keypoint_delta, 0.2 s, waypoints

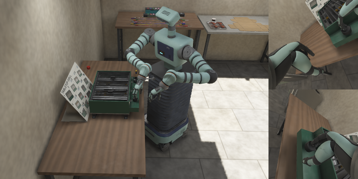R 40 1035 1339, 1 100 0, -64 0 -77, 49, tips 13 9 105, 18 70 106, 3 70 106. L 146 964 1190, 0 100 0, 94 0 34, 31, tips 13 -9 105, 12 -69 106, 5 -36 62. Base. Camera 1176, 1 59 81, 100 -1 0

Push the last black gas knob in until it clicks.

R500503500497500496503500503t500500500i500500499m500501500 L499501500t500500500i500500500m500500500 B500500500
